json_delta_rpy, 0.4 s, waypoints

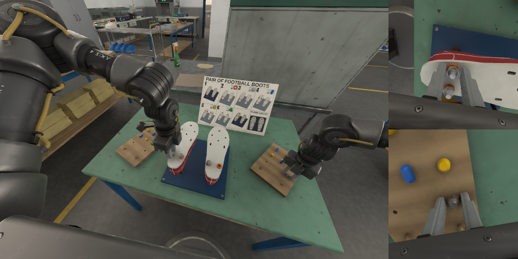R 468 -364 31, 0 0 -100, -65 -76 0, 25. L 411 151 169, 0 0 -100, 99 -16 0, 24. Base. Camera 131 13 593, 70 12 -71, 16 -99 0

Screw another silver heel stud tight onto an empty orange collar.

{"right": {"position": {"x": -0.2, "y": -0.2, "z": 0.1}}, "left": {"position": {"x": -0.5, "y": -1.0, "z": 0.4}, "rotation": {"roll": -0.1, "pitch": -0.1, "yaw": 46.0}, "grip": 0.00}}
